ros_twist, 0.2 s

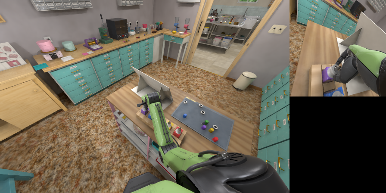R 570 -163 119, 0 0 -100, 100 -3 0, 15, tips 11 25 125, 19 66 125, 7 44 70, -11 42 62. Base. Head -17 46. Camera 127 -24 709, 66 -21 -72, -30 -95 0

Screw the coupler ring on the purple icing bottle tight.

twist: {linear: {x: 0.000, y: 0.000, z: 0.000}, angular: {x: 0.00, y: 0.00, z: 0.00}}
gripper: {position: 0.000}
thumb: {thumb_x: -0.003, thumb_y: -0.034, thumb_z: 0.008}
index: {index_x: -0.010, index_y: 0.034, index_z: 0.008}
middle: {middle_x: 0.000, middle_y: 0.000, middle_z: 0.000}
ring: {ring_x: 0.000, ring_y: 0.000, ring_z: 0.000}
cmd_vel: {linear: {x: 0.000, y: 0.000}, angular: {z: 0.00}}
head: {pan: 0.00, tilt: 0.00}
